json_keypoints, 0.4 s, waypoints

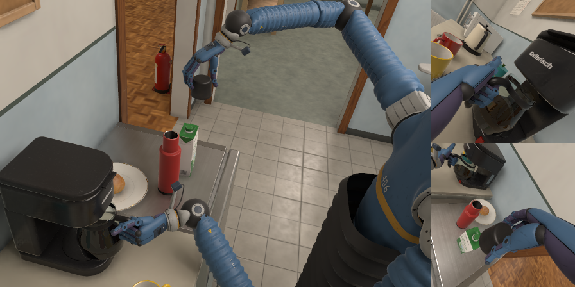R 681 -340 327, 0 0 -100, 85 53 0, 77, tips 14 -1 144, 22 91 143, 5 92 143, -11 86 139. L 799 184 140, 100 -1 -6, -1 -100 1, 0, tips 60 -116 88, 22 -40 58, 5 -39 59, -12 -39 60. Camera 464 827 958, 10 -80 -60, -97 -21 12
{"right": {"points": [681.5, -339.5, 447.3, 640.2, -365.8, 327.4, 722.6, -313.7, 327.3], "thumb": [14.2, -0.9, 144.4], "index": [22.3, 91.3, 142.9], "middle": [5.4, 91.9, 143.2], "ring": [-10.9, 85.6, 138.7]}, "left": {"points": [679.7, 185.5, 147.1, 799.3, 174.2, 139.8, 799.5, 194.2, 139.7], "thumb": [59.6, -115.8, 87.9], "index": [22.4, -39.9, 57.8], "middle": [4.7, -38.8, 58.9], "ring": [-12.2, -38.8, 59.6]}}

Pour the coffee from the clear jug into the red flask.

{"right": {"points": [681.6, -339.4, 447.2, 646.8, -361.6, 327.2, 716.3, -317.7, 327.1], "thumb": [16.3, 35.8, 146.3], "index": [20.0, 60.7, 138.5], "middle": [6.6, 75.4, 140.2], "ring": [-10.3, 82.4, 138.5]}, "left": {"points": [636.9, 185.2, 170.5, 756.2, 169.4, 166.3, 757.1, 189.4, 166.2], "thumb": [59.1, -115.7, 87.5], "index": [22.6, -42.2, 56.7], "middle": [5.2, -40.5, 54.1], "ring": [-11.8, -39.3, 55.4]}}
